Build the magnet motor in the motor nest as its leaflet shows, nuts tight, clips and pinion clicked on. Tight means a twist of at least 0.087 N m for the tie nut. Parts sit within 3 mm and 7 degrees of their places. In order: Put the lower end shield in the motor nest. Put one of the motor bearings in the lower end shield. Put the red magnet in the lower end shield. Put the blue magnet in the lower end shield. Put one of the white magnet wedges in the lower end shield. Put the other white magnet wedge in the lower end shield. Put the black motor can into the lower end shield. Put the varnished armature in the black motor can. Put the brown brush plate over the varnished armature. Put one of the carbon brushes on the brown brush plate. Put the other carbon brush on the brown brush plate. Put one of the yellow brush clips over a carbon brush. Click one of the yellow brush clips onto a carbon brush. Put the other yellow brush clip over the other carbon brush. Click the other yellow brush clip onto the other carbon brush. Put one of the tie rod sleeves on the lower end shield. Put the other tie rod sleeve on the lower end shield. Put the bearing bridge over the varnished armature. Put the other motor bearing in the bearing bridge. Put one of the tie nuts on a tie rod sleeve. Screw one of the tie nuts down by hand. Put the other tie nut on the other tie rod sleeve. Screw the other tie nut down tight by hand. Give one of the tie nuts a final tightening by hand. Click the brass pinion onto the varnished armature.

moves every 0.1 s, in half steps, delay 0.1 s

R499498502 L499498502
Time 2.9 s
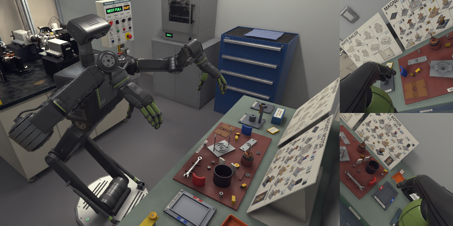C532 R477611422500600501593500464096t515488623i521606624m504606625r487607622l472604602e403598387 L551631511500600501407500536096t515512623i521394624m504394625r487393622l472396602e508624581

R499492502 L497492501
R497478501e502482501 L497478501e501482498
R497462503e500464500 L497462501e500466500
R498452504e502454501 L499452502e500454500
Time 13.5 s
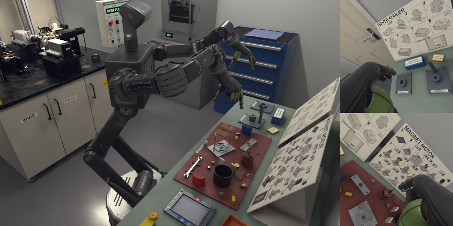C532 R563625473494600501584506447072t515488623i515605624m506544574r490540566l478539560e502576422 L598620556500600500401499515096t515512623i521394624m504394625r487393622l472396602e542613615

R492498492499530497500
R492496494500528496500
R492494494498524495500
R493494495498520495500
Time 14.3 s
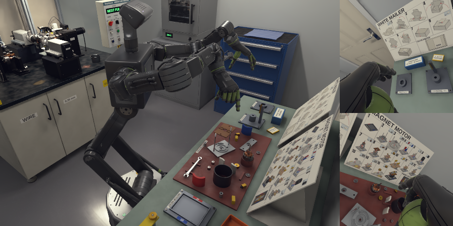C532 R562625471499600501559502419072t515488623i515605624m506544574r490540566l478539560e505574426 L598620556500600500401499515096t515512623i521394624m504394625r487393622l472396602e542613615

R496498498
R498498499500502500500
hold
R497498501
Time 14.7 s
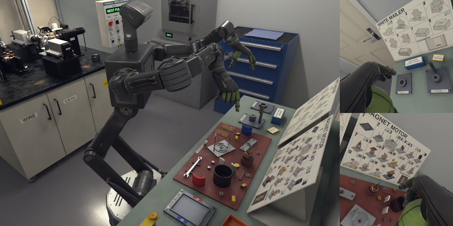C532 R561624470500600501556501417072t515488623i515605624m506544574r490540566l478539560e505574427 L598620556500600500401499515096t515512623i521394624m504394625r487393622l472396602e542613615

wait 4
R496496500
hold
hold
hold
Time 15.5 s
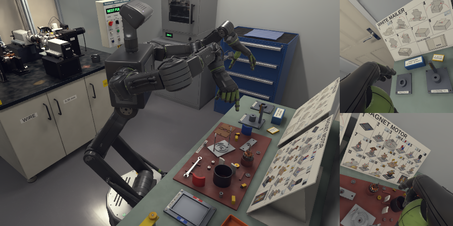C532 R561624470500600501556501417072t515488623i515605624m506544574r490540566l478539560e505574427 L598620556500600500401499515096t515512623i521394624m504394625r487393622l472396602e542613615

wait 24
R497518501497500503500t500505501i500494502e504490510 L485498509
R499540502495500507500e509488519 L470496520
R501562503494500510500t500505501e523506523 L454494533
R503580503491500511500t500505501i500495501m500500499l501500499e534528523 L441492543e474496552
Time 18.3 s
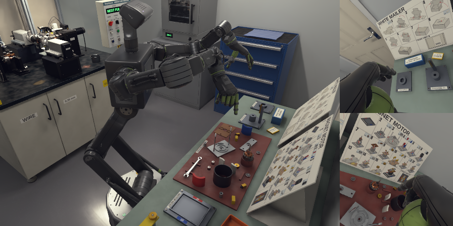C532 R561630470496600499556501417065t515492624i515600625m506544574r490540566l478539560e506572429 L594620558500600500401500515096t515512623i521394624m504394625r487393622l472396602e541613618

R503590503490500513500t500502500i500500499m500499500l501500500e539538525 L430492549e463484569
R501588503490500513500i500501500m500499500 L424492553e454474574
R499572502494500510500t500499500m500500501 L421490554e448476574
R497554501496498505500 L425492551e452490558
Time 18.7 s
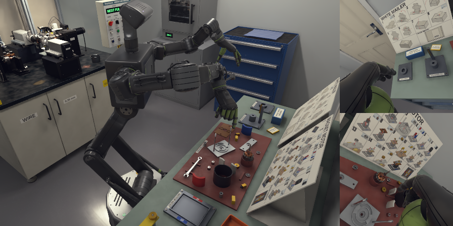C532 R562649471486599492556501417061t515495624i515600625m506543574r490540566l479539560e514579434 L579618569500600500401500515096t515512623i521394624m504394625r487393622l472396602e533611631

R498528499499500502500i500499500m500501500 L451492529e471498533
R499508497500500500500 L481496509
hold
hold
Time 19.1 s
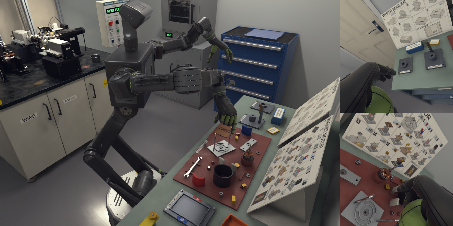C532 R562655471485598491556501417062t515494625i515599626m506544574r490540566l479539560e516583435 L571618575500600500401500515096t515512623i521394624m504394625r487393622l472396602e526609640

hold
hold
L494494498
L494494498
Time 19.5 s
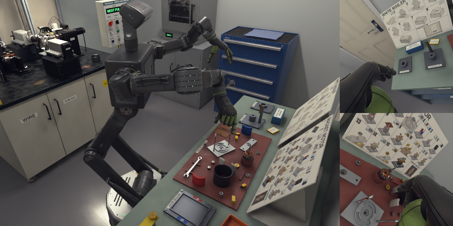C532 R562655471485598491556501417062t515494625i515599625m506544574r490540566l479539560e516583435 L571618575499600500401499515096t515512623i521394624m504394625r487393622l472396602e526609640

hold
L496496498
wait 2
R496524498 L498498499
R496548498501500503500
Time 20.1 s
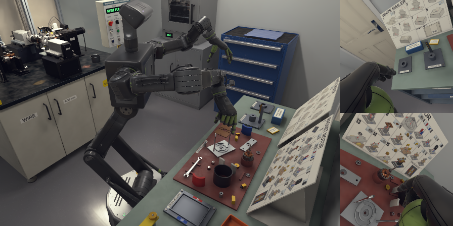C532 R562655471485598491556501417062t515494625i515599625m506544574r490540566l479539560e516583435 L571617575499600500401499515096t515512623i521394624m504394625r487393622l472396602e526609640

R496564498
R498568499
R498572499
R498570499e514536512
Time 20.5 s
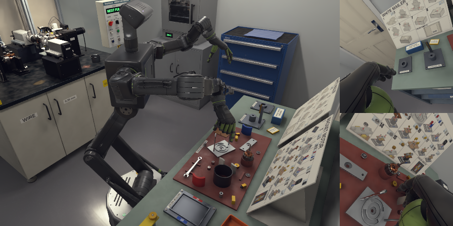C532 R562667471483598491556502417062t515494625i515599625m506544574r490540566l479539560e519590436 L571617575499600500401499515096t515512623i521394624m504394625r487393622l472396602e526609640

R496566498
R496560498
R498546499
R498528499
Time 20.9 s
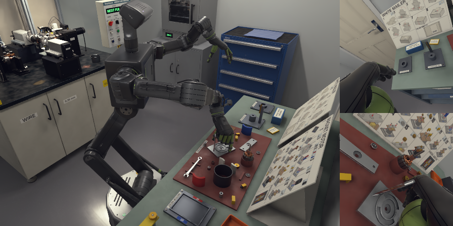C532 R562682471483598491556502417062t515494625i515599625m506544574r490540566l479539560e522598438 L571617575499600500401499515096t515512623i521394624m504394625r487393622l472396602e526609640

R498512499
hold
hold
hold
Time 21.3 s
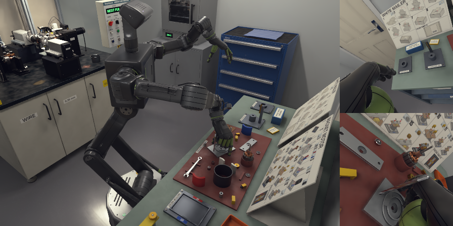C532 R562686471484598491556502417062t515494625i515599625m506544574r490540566l479539560e522601439 L571617575499600500401499515096t515512623i521394624m504394625r487393622l472396602e526609640

Rt500505500i500495500
Rt500509500
Rt500505500i500494500
Rt501505500i501494500
Ri501496500
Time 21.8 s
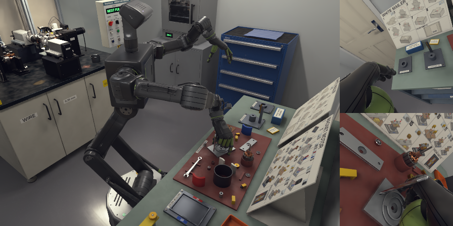C532 R562686471484598491556502417055t514499624i514595625m506544574r490540566l479539560e522601439 L571617575499600500401499515096t515512623i521394624m504394625r487393622l472396602e526609640

Rt501511501i501489502m500500499r500500499l500500499
Rt501520500i501480501m500500497r500500497l500500497
Rt502526499i502474500
R496502498500500500500m500500497r500500497l501500497
Ri502475499m500500497r500500497l501501497
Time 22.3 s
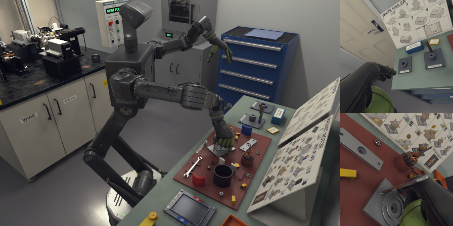C532 R562686471484598491556501417050t514503624i514592625m506544572r490540563l479539557e522601439 L571617575499600500401499515096t515512623i521394624m504394625r487393622l472396602e526609640

Ri502476499m500500497r500500497
Rt501523499i502477499m500500497r500500497l500500498
R496500498t501522500i502478500m500500497r500500497l500500498
R496496498t501520500i501480500m500500497l500500498
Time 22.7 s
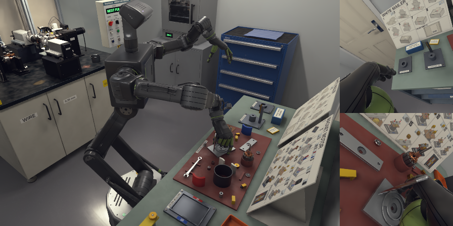C532 R562686471484598491555501417051t515502624i515592625m506544568r491540560l479540554e522601439 L571617575499600500401499515096t515512623i521394624m504394625r487393622l472396602e526609640

R496492498t501518500i501482500m500500497r500501498l500501498
R496482498m500500497
R498476499t501519500i501481500l500501499
R498480499m500501498r499501499l500501499
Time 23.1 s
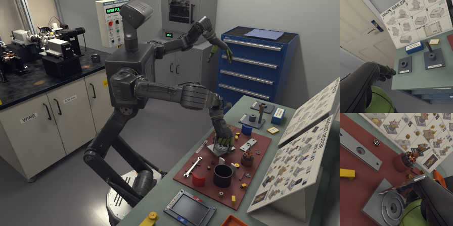C532 R562684471484598491556502417051t515502625i515592625m506544564r491541557l479541552e522600439 L571617575499600500401499515096t515512623i521394624m504394625r487393622l472396602e526609640

hold
R498494499
Rt500519500r500502499
hold
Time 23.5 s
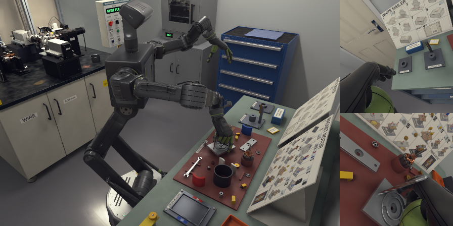C532 R562683471484598491556502417051t515502625i515592625m506545563r490541556l478542551e521599438 L571617575499600500401499515096t515512623i521394624m504394625r487393622l472396602e526609640

hold
R497470497 L493498501
R493442491500504500500e489466489 L487496505
R484424472501512498500e478454476 L481496509
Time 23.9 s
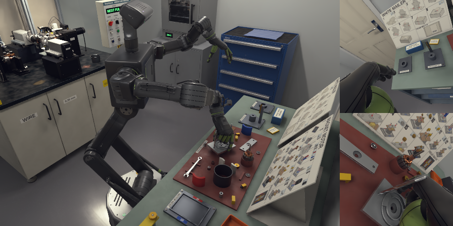C532 R562679470484598491555502417051t515502625i515592625m506545563r490543556l478542551e521598438 L570617575499600500401499515096t515512623i521394624m504394625r487393622l472396602e526609640

R471426449501520498500e464456457 L478496512e483490519
R460448425500528500500e454474444 L474496515e475484524
R451472410500536500500e448490437 L472494516e473488523
R448490402502538501500e444500437 L470496516
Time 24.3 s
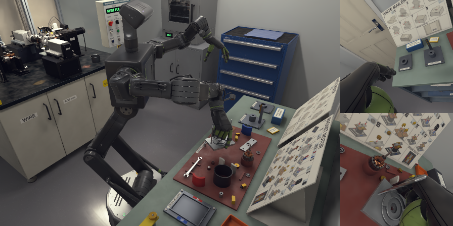C532 R555667458483598494541501409051t515502625i515592625m506545563r490543556l478542551e514589429 L566617578500600500401499515096t515512623i521394624m504394625r487393622l472396602e522607644

R448496402503538499500e440502440 L472496516
R448498402500538500500e437506443 L473498519
R449496405500538500500e434508446 L473496519
R447498404500538500500e435512453 L471496518
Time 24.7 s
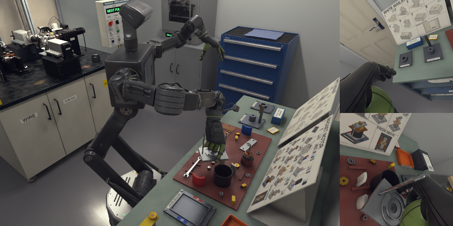C532 R545666438483598500513503401051t515502625i515592625m506545563r490543556l478542551e500590415 L560617582500600500401500515096t515512623i521394624m504394625r487393622l472396602e516606649

R447496404498538499500e432510456 L471496518
R448496402499538497500e431512463 L473498519
R449498405501538498500 L473498519
R449496405500538500500 L472496521
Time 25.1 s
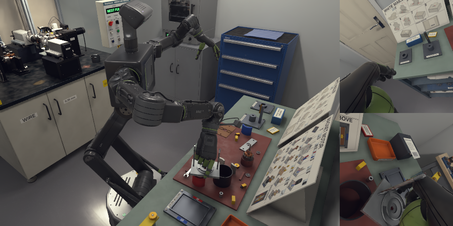C532 R534666417485599506484503401051t515502625i515592625m506545563r490543556l478542551e485592405 L555616586500600500401499515096t515512623i521394624m504394625r487393622l472396602e510606652

R447498404498538499500 L472496521
R450504408498536499500 L473496519
R451516415498534499500 L473496519
R461538432498528499500 L474498520
